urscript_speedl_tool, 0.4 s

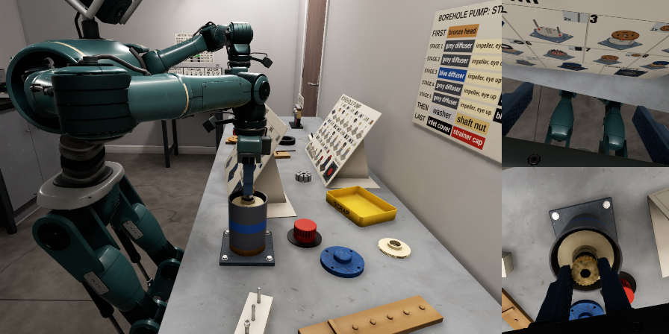R -2 287 610, -1 100 -1, -1 1 100, 28. L -32 176 948, 0 100 0, 1 0 -100, 110. Base. Camera 457, 1 37 93, 100 -1 0

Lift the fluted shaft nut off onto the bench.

speedl(in_tool([0.001, 0.001, -0.001, 0.01, 0.01, -2.13]), a=5) # right
rq_move(206) # right
speedl(in_tool([0.000, 0.000, 0.000, 0.00, 0.00, 0.00]), a=5) # left
rq_move(0) # left
set_base([0.000, 0.000, 0.000])
